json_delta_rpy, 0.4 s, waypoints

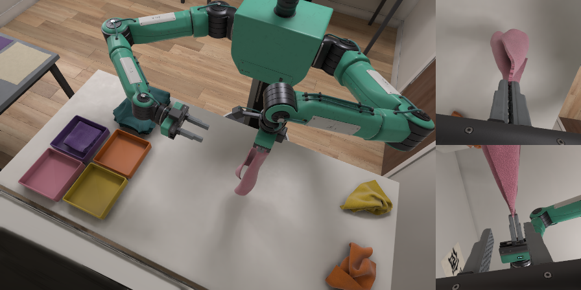R 572 -85 348, -4 99 -14, -100 -3 1, 40. L 561 108 379, 0 -1 -100, -100 -2 0, 3. Base. Camera 976 118 1049, -47 -17 -86, -41 91 4

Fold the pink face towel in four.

{"right": {"position": {"x": -1.3, "y": 28.3, "z": 5.7}, "rotation": {"roll": 2.2, "pitch": 0.0, "yaw": -0.1}}, "left": {"position": {"x": 0.5, "y": 17.0, "z": 17.4}, "rotation": {"roll": 0.1, "pitch": 0.1, "yaw": -1.0}, "grip": 0.03}}
